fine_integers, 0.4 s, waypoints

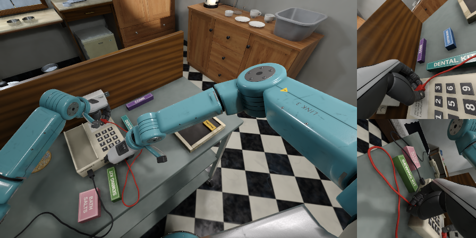R 432 99 30, 40 8 -91, -20 98 0, 10, tips 22 40 124, 23 56 125, 4 73 125. L 597 165 63, 8 13 -99, -88 47 -1, 11, tips 14 -34 124, 22 -60 124, 6 -59 125. Base. Camera 123 -22 555, 63 -16 -76, -26 -97 0
43158,9944,2956,-2769,27127,625,988,2227,3996,12420,2325,5629,12471,424,7338,12508,59688,16490,6261,-15424,25736,1059,1052,1429,-3413,12357,2238,-6017,12411,582,-5914,12466,0,0,0

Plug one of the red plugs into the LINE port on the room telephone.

42970,9864,2886,-5015,26838,1025,0,1980,5345,11911,2111,4898,12206,421,7345,12504,59505,16569,5164,-15515,26014,1266,0,1677,-5304,11685,2233,-5109,12167,547,-4920,12057,32,15,1
